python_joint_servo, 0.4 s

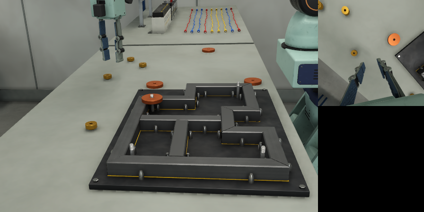R joints -5 45 -10 71 8 65 -69, 635 -13 956, 0 1 -100, -88 47 1, 45. Torso joints 348. Base. Camera 328 1170 1251, 13 -92 -37, -99 -12 -5
arm.servo_j([-0.081, 0.782, -0.181, 1.241, 0.148, 1.135, -1.197])
arm.gripper.move(0.045)
torso.move(0.348)
base.move(0.000, 0.000, 0.000)

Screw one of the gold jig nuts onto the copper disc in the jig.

arm.servo_j([0.075, 0.962, -0.110, 0.985, 0.101, 1.199, -1.553])
